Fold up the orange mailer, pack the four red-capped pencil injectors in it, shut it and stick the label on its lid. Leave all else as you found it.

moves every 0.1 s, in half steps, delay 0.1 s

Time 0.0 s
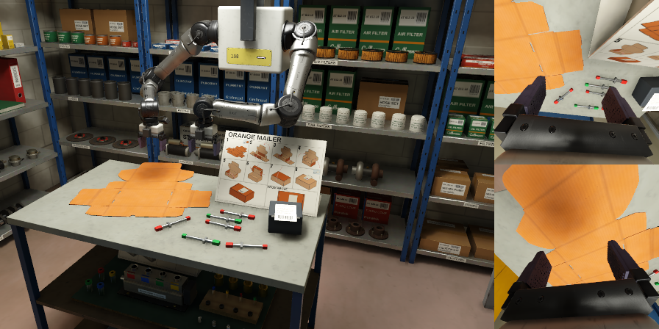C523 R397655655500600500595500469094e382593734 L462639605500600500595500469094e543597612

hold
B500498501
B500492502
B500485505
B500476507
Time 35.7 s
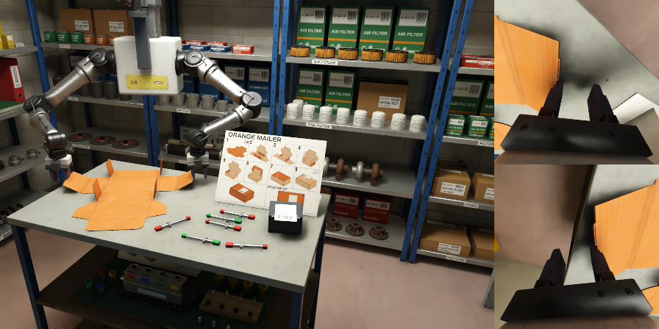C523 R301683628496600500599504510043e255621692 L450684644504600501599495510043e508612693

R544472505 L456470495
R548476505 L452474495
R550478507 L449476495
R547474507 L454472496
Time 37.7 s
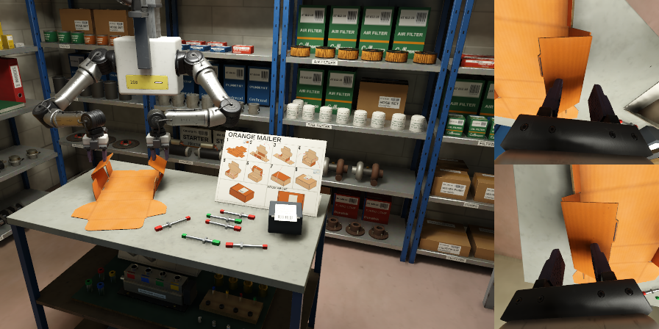C523 R343659632497600500597503524045e274623675 L408659640504600500600496498045e483615670

R564476470501428498500 L446470533500562500540e468482469
R582506466503428500500 L431498551500562500540
R591520460501428498500 L421510557500560500535
R590534459501430498500 L417518559500560500500
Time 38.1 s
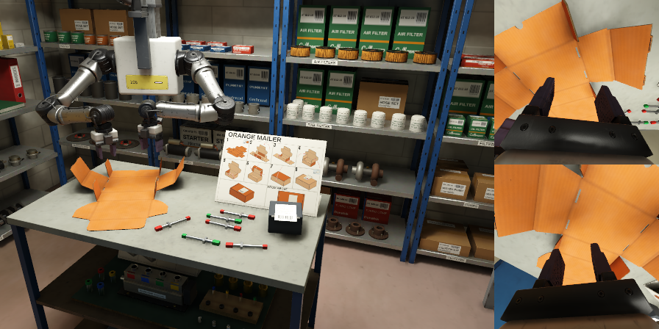C523 R357655626498600500572501570046e284617665 L396653648503600498589497455073e477611663

R579546463501430498500 L416524560500560500500
R563560472500428497500 L421532557500560500500
R547576480500428497500 L429540550500560500500
R525594489500430497500 L444556539500560500500
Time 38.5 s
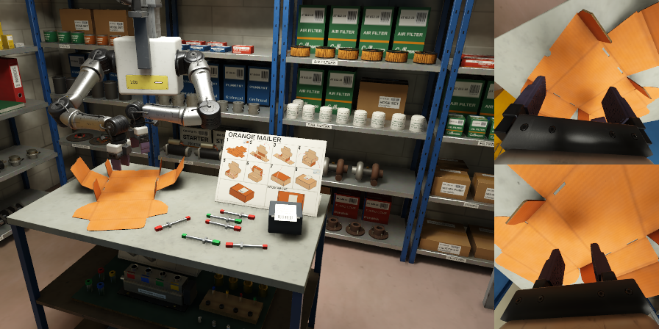C523 R372665619499600500527500596046e301616659 L379659660502600497561496421094e462615659

R508600496500434497500 L463572527500562500500
R497568500498458499500 L482588514498560499500e479514505
R497526500 L494594505498556499500
R498504499500498500500 L501562498499536502500
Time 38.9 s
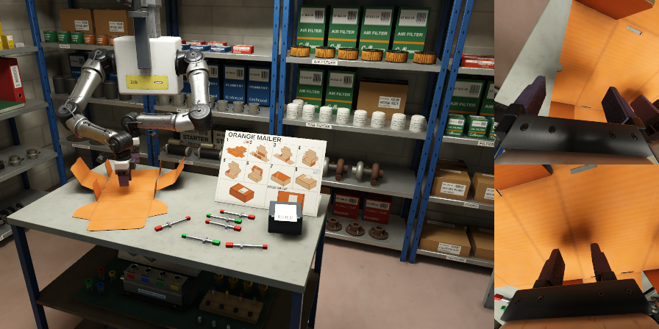C523 R375681618500600500489500599046e307620660 L372675665502600495521495402094e453619659

hold
L503500500500502500500
hold
L498500499
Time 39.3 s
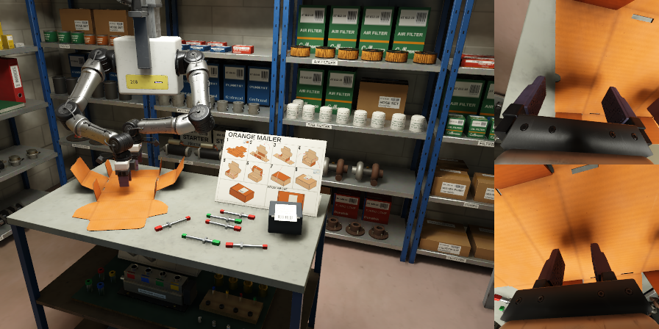C523 R374681618500600500489500599046e307620660 L373681665501600495510495401094e453620660

hold
R500516500 L497516500500498500500
R498542499500496500500 L491544499500494500500
R497558500 L491556499
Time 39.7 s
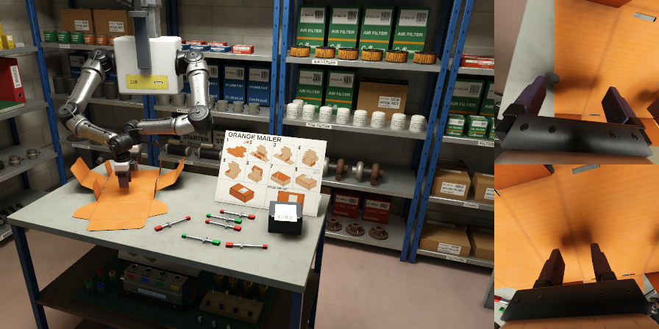C523 R374684617500600500489500599046e307621661 L372683664501600495511495401094e452621660

R499554502 L494542498
R500538500 L499522494
R500524500500498500500 L503508490
R500524503 L505504486
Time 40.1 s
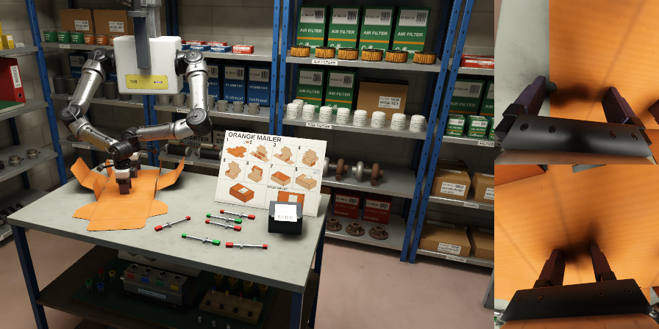C523 R374691617500600500487500599045e309624663 L371691664501600496512496401094e450625663

R499524504e502504501 L507502480
R500524507 L508502476
hold
L505496486
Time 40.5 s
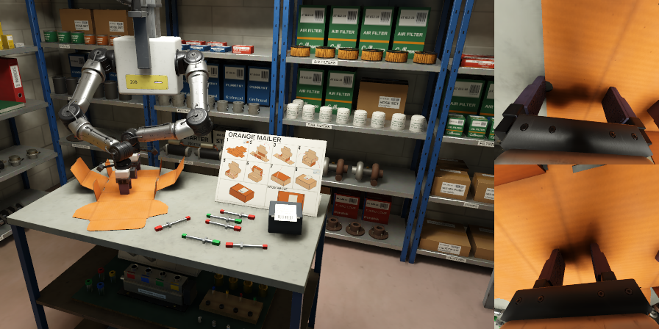C523 R374691617500600500487500599045e309623662 L371691662500600497512497401094e450625662

L506488485
L506478485
L506472482
L506470482
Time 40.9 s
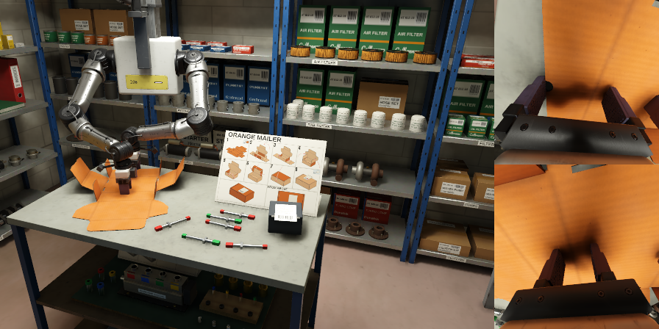C523 R374691617500600500487500599045e309623662 L371688661500600497512497401094e451624661

L507468478
L506466475
L507468470
L506470468
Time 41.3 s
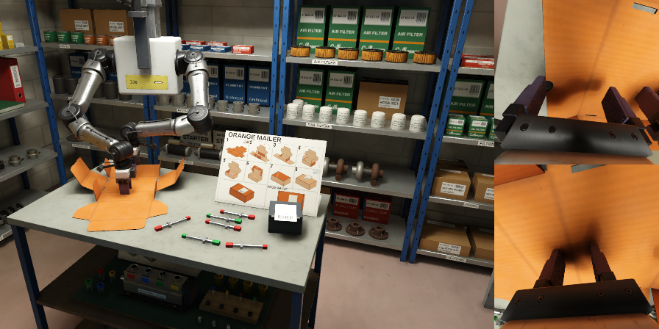C523 R374691617500600500487500599044e309623662 L371682660500600497512497401094e452621660

L509474464e503474485
L505486486
L500502527
L496534549
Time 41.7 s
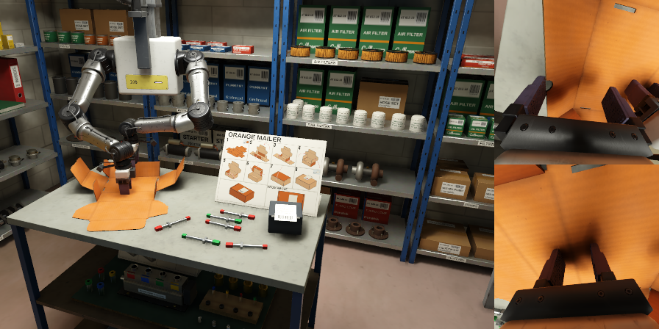C523 R374691617500600500487500599044e309623662 L372678657500600497512497401094e452617658

L498570540
L499574514
L502540494
L503504485
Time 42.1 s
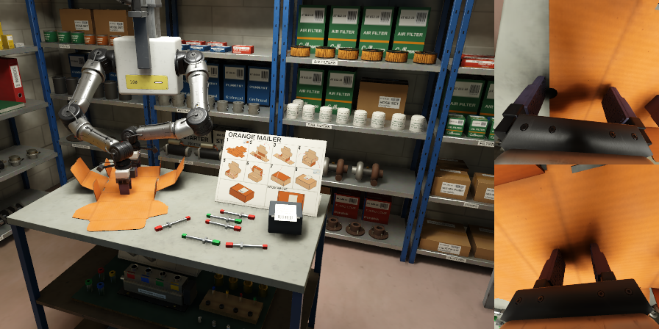C523 R374691617500600500487500599044e309623662 L371690663501600495513495401094e450624662

L505484486
L504476488
L505468484
L505466479
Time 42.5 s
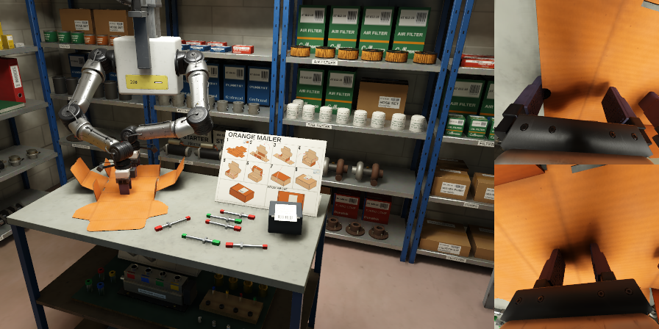C523 R374691617500600500487500599044e309623662 L371687660501600496512496401094e451623661

L506466475
L506472475
L505480479
L505490486e501486491
